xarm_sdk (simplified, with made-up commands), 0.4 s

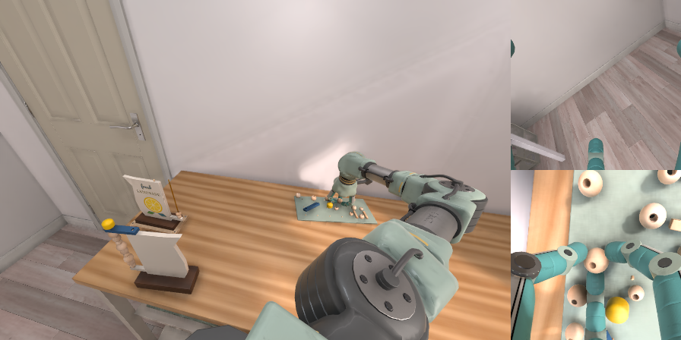R 122 -805 806, 4 -33 -94, -13 94 -33, 20, tips 0 -17 147, 16 9 147, -16 9 146. L 379 487 1234, 97 4 -25, 6 -100 4, 142, tips 0 82 147, 71 -41 147, -71 -41 147. Base. Head -56 33. Camera 71 -75 1372, 47 -70 -54, -83 -56 0
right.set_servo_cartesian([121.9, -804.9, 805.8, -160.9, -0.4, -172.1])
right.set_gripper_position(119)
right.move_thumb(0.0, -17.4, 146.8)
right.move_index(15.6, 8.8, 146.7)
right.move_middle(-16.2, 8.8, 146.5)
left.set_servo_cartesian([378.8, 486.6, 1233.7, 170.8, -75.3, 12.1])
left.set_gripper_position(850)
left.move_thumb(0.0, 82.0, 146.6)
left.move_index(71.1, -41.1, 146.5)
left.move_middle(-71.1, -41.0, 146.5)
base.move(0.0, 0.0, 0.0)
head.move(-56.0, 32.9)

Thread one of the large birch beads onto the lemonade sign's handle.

right.set_servo_cartesian([131.8, -795.9, 844.6, -161.1, -0.2, -169.9])
right.set_gripper_position(29)
right.move_thumb(0.0, -14.1, 145.3)
right.move_index(11.2, 6.3, 144.7)
right.move_middle(-12.2, 6.7, 144.6)
left.set_servo_cartesian([378.8, 486.4, 1233.8, 170.8, -75.3, 12.1])
base.move(0.0, -0.1, 0.0)
